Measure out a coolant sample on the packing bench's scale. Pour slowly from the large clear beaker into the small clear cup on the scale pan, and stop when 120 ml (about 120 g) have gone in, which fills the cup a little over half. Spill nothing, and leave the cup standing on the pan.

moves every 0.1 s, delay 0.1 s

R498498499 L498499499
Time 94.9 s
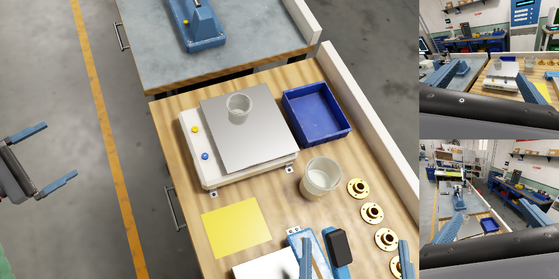C563 R550629279514507599592462489110e607670127 L423680338578507562555537425110e370786244

L502501500499501501500
L509503502499502502500
L519507506497503503500
L529511508495505505500
L538514509495507506500
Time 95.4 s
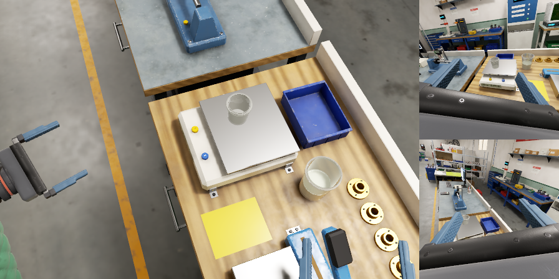C563 R550629279514507599592462489110e607670127 L430683340580512558551536422110e371785246

L543517511494508507500
L545517511493508507500
L547517510493508508500
L545517509494507507500
L545516509494507507500
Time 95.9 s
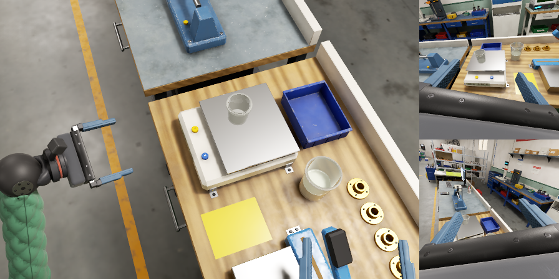C563 R550629279514507599592462489110e607670127 L458694347585531542533531411110e380779258

L546517509494507507500
L547516509495507507500
L546516508495507506500
L546516508494507506500e521485518
L545516508495506506500
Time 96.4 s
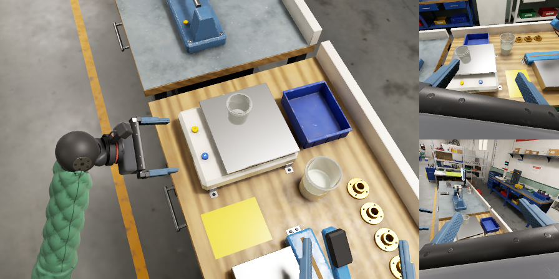C563 R550629279514507599592462489110e607670127 L484704352585546526516524404110e391772267

L545516508495506506500
L546517507495506505500
L547516507495505505500
L545516506496505505500
L546516506496505505500
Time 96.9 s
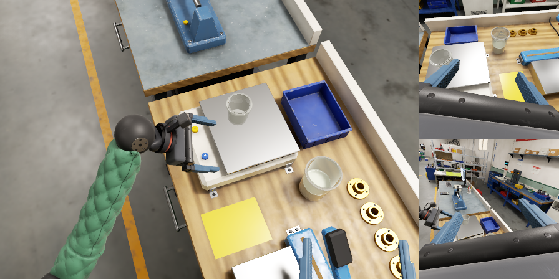C563 R550629279514507599592462489110e607669127 L511714357581557512503516401110e405763274

L546517505496505505500
L547516504496505504500e528477513
L545517504497504504500
L546518504497504504500
L544518502497504504500
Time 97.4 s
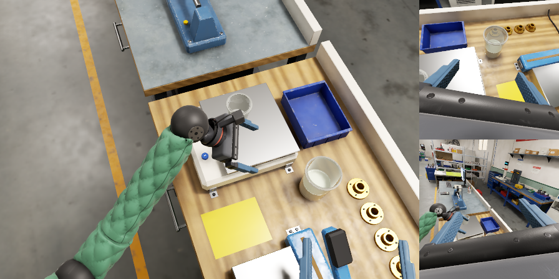C563 R550629279514507599592462489110e607670128 L535724359577564501494510401110e417754279

L544519501497504503500
L544521500497503503500
L543523498497503503500
L538525495497503503500
L532527492498502502500
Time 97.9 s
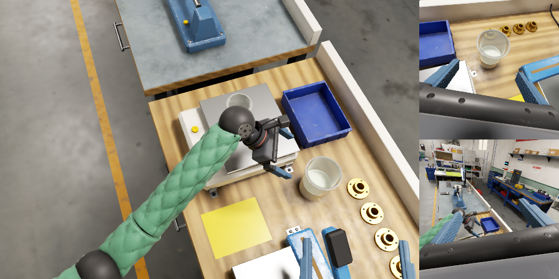C563 R550629279514507599592462489110e607670128 L562738359571570490485502401110e435739281

L521523491499501501500
L510516493500501501500
L503508496
L500502498
hold
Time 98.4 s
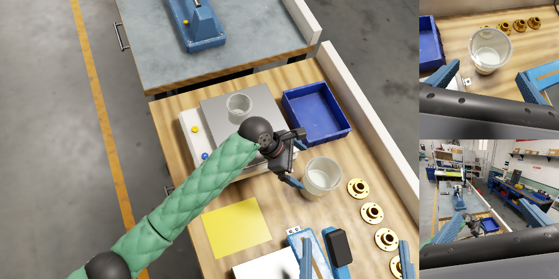C563 R550629279514507599592462489110e607670128 L569747356570571489483500401110e439737279

hold
hold
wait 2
L496496499
hold
hold
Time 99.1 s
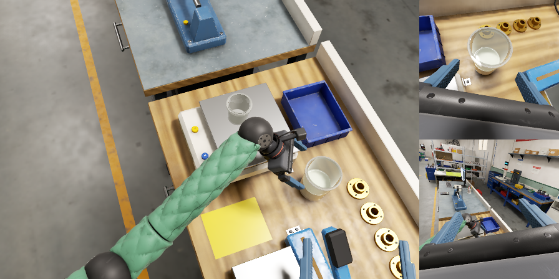C563 R550629279514507599592462489110e607670128 L568747356570571489483501401110e439738279

hold
L503501499
L508505499
L515512498499500500500
L521518498
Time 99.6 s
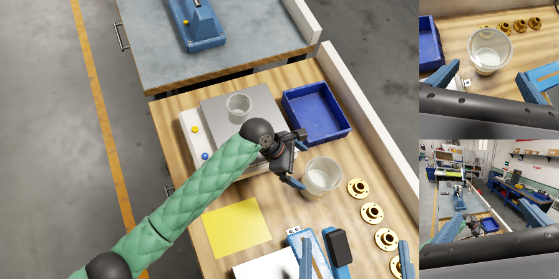C563 R550629279514507599592462489110e607670128 L570748356570571489483500401110e440737279

L522519498
L521518497
L517517496
L514513496
L511510497
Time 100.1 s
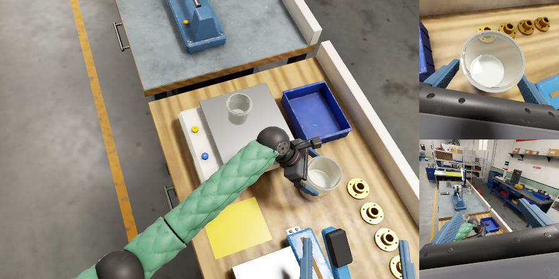C563 R550629279514507599592462489110e607670128 L583759355570571488483499401110e448729278

L507507498
L503502498
hold
hold
hold
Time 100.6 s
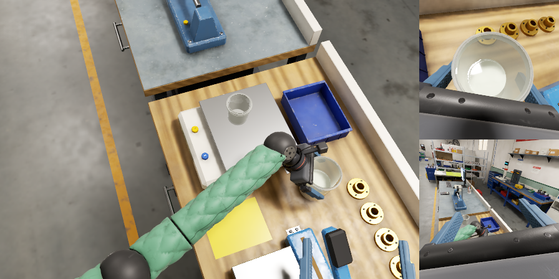C563 R550629279514507599592462489110e607670128 L587763354570571488483500401110e451725278

L498498499500500499460
L498498499500501499460
L498498499500500500460
L498497499500500500460
L497498498500500500490
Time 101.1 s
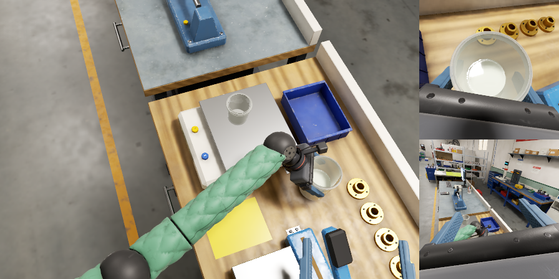C563 R550629279514507599592462489110e607670128 L587763354570571488483500401096e451725278

L498498498500500500490
L498495499500500500490
L498492499499500500500
L498484500
L497475500e504483509
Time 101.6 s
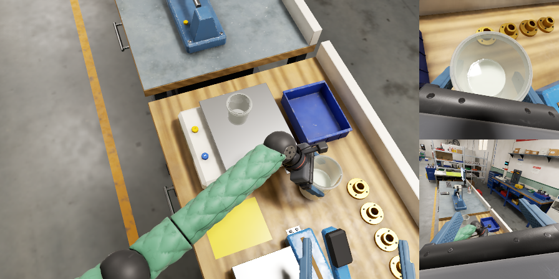C563 R550629279514507599592462489110e607670128 L587761354570571487483499401096e451725278

L495468502e503483511
R497498499 L493468504
L493474505
L495483504
L497489502
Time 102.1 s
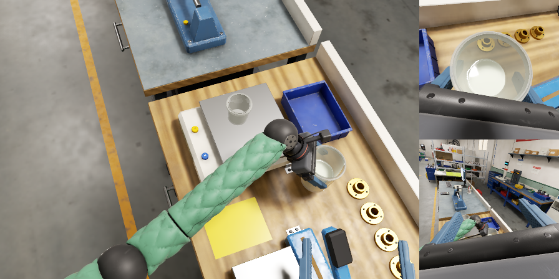C563 R550629279514507599592462489110e607670128 L585749357570571488483499401096e450723281

hold
hold
hold
hold
L495491501
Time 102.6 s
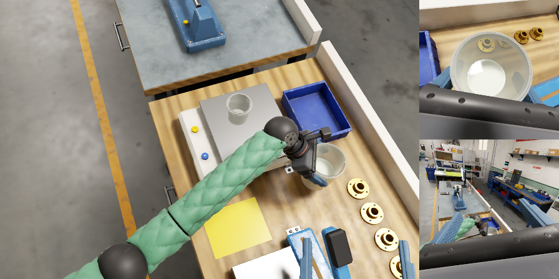C563 R550629279514507599592462489110e607670128 L585748357570571488483499401096e450723282

L493484504
L488474511
L484466516501500500500
L479461522
L475459527
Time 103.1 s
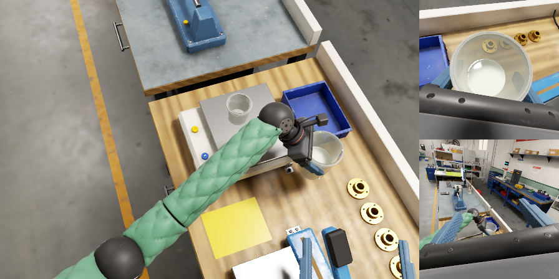C563 R550629279514507599592462489110e607670128 L579734364569571488483500401096e447720287

L472461532
L472465533501499500500
L470468535
L469472536500499500500
L468477538e489462526
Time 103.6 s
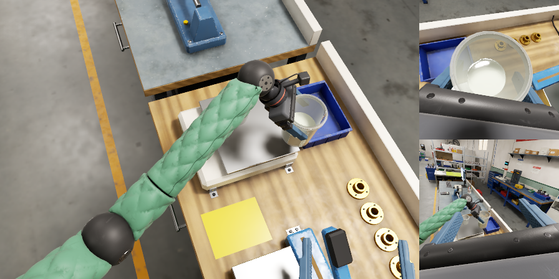C563 R550629279514507599592462489110e607670128 L565718381569571489484501401096e443711296

L468480539501499499500
L465484541504498499500
L467489538507498499500
L472494531511499499500
L477498524515499499500
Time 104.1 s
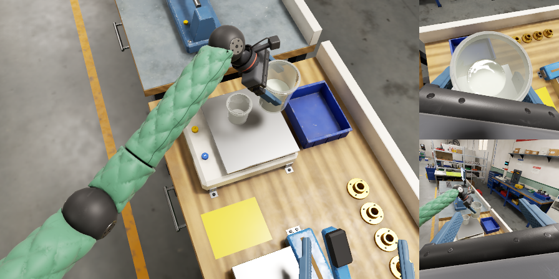C563 R550629279514507599592462489110e607669127 L547711405570571498487511402096e432702308

L480500520517500499500
L482500517517500499500
L484502515516500499500
L485503514516500499500
L485504514517499499500
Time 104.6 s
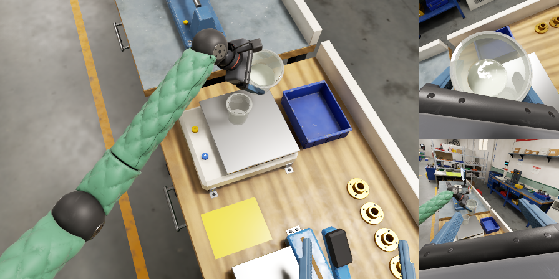C563 R550629279514507599592462489110e607669127 L538714415571567521487541410096e423713308

L486504513516500498500
L485507512516500499500
L485506511516500499500
L486508509515500499500
L486509508513500499500
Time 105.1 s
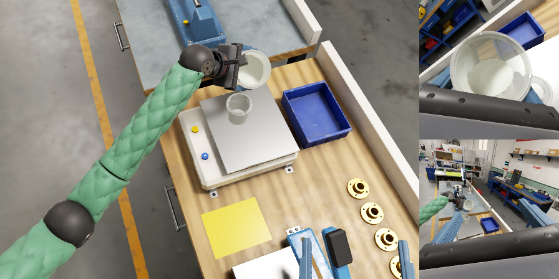C563 R550629279514507599592462489110e607669127 L531718422572557540488567427096e414725306

L487510504512500499500
L488511500511500499500e490514496
L492507496508500499500e493510496
L495503494506500499500
L498499495
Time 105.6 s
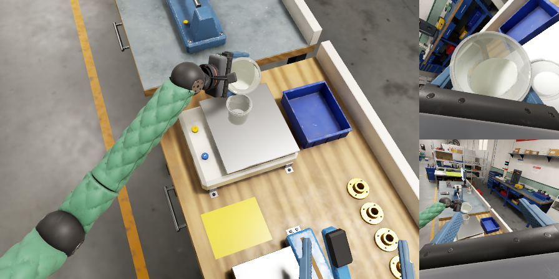C563 R550629279514507599592462489110e607669127 L527724422572548549489579440096e408734302

hold
hold
hold
hold
hold
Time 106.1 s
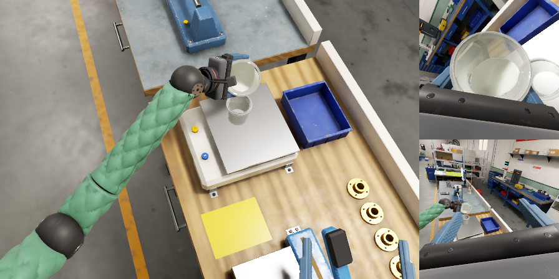C563 R550629279514507599592462489110e607669127 L527724422572548550489579440096e407734302

hold
hold
hold
hold
hold
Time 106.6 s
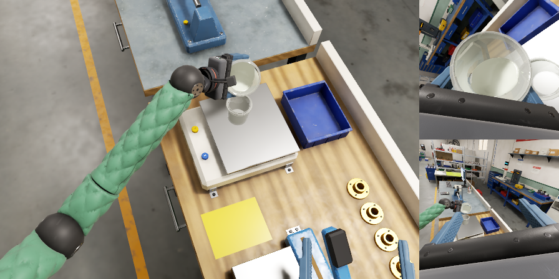C563 R550629279514507599592462489110e607669127 L527724422572548550489579440096e407734302

hold
hold
hold
hold
hold
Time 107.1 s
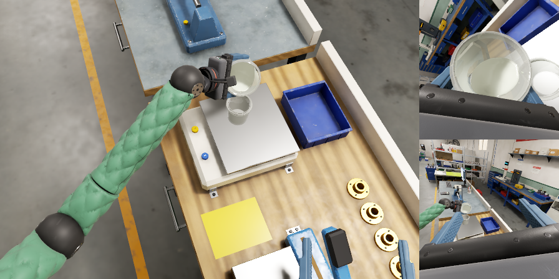C563 R550629279514507599592462489110e607669127 L527724422572548550489579440096e407734302

hold
L499497498503500500500
L499497498505500500500
L499497498507500499500
L499496498508500499500
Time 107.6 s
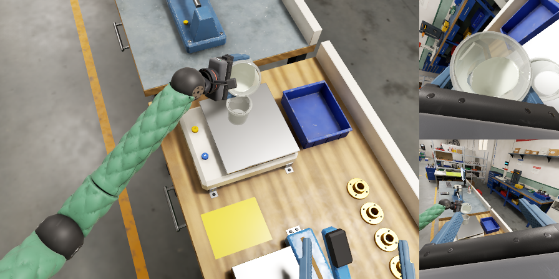C563 R550629279514507599592462489110e607669127 L527723421573545552489583445096e407736301

L499497498509500499500
L499496498509500499500
L499497498507500499500
L498496498505500499500
L498497499504500500500
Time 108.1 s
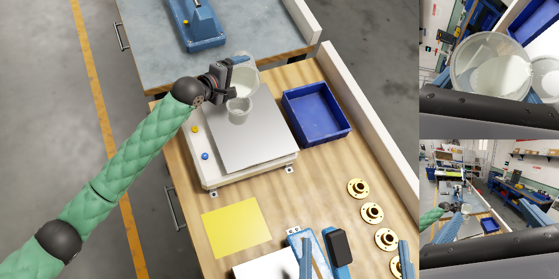C563 R550629279514507599592462489110e607669127 L528723421573537558490589456096e405739299

L498498499
hold
L498497499502500499500
hold
hold
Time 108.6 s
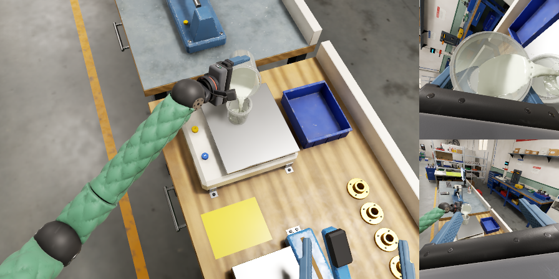C563 R550629279514507599592462489110e607669127 L528723421573535559490591459096e405740299

L498497499501500500500
hold
L499498498502500500500
hold
L498497499
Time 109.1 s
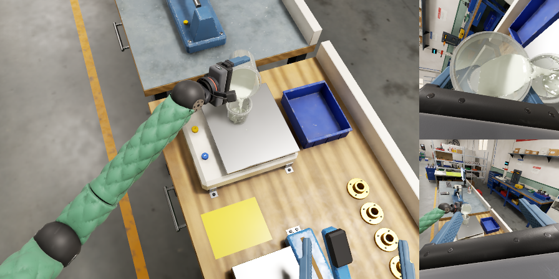C563 R550629279514507599592462489110e607669127 L528723420573534560489591461096e404741299

L498496500501500499500
L498497499502500499500
hold
L498497499501500500500
L499497499502500500500
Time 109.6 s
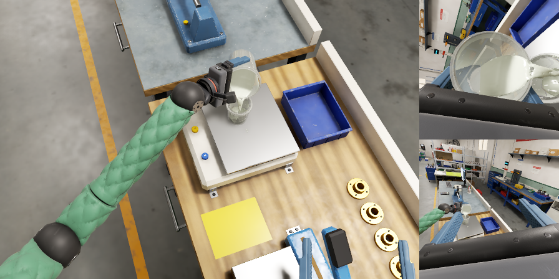C563 R550629279514507599592462489110e607669127 L528723420573533560490592462096e404741298

hold
L498498499
L498497499501500500500
L498497499502500500500
hold
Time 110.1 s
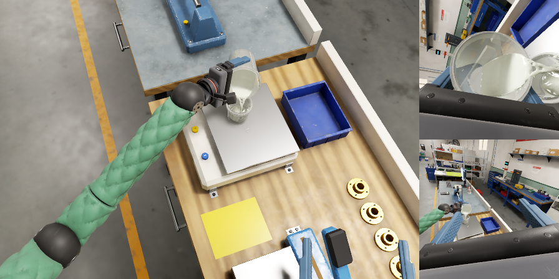C563 R550629279514507599592462489110e607669127 L528723420573532561490593464096e404741298

L498498499501500499500
L499498499502500499500
hold
L498497499501500500500
L498497499501500500500
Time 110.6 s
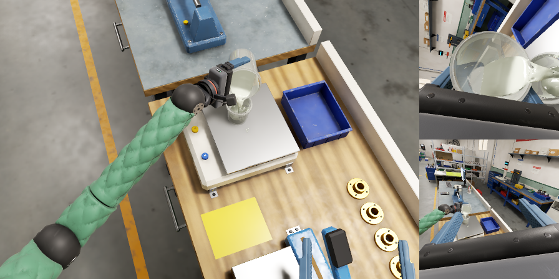C563 R550629279514507599592462489110e607669127 L528723420573530562490594466096e404742298

hold
L498498498502500499500
hold
hold
L499497499501500500500
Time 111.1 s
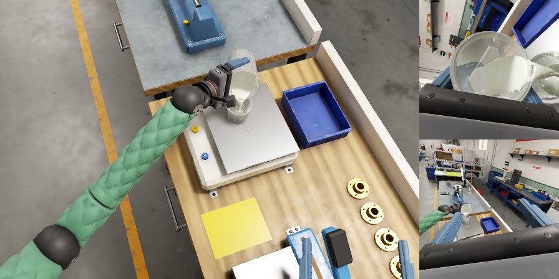C563 R550629279514507599592462489110e607669127 L527723420573528562490594468096e403743297

L499498499502500500500
hold
L498498499502500500500
hold
hold
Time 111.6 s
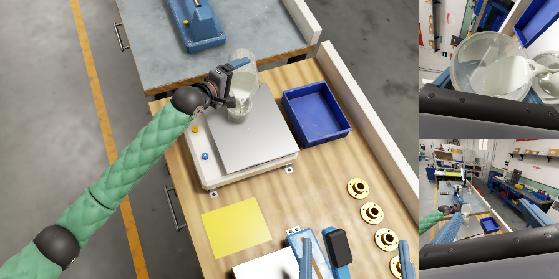C563 R550629279514507599592462489110e607669127 L528723420573527563490595471096e403743297

L498498499501500499500
L498498498502500499500
L498498498502500500500
L499497499
L499497500499500500500
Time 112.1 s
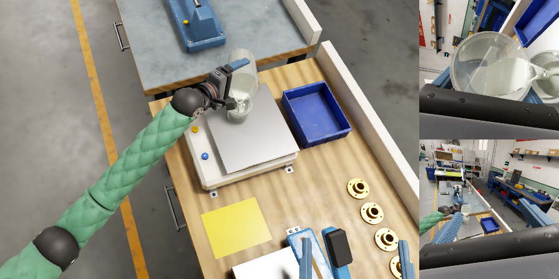C563 R550629279514507599592462489110e607669127 L527723420573526563490596472096e403744296

L499497500497500500500
L498497499493500500500e506489507
L498498498490500500500
L498498497489500500500
L498499496490500500500
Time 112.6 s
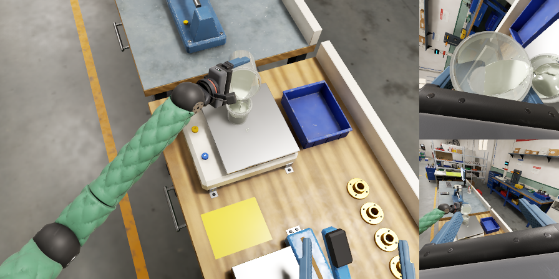C563 R550629279514507599592462489110e607669127 L527723419573535559490590458096e404741298

L498498496491500501500
L499498497493500500500
L499498498496500500500
hold
hold
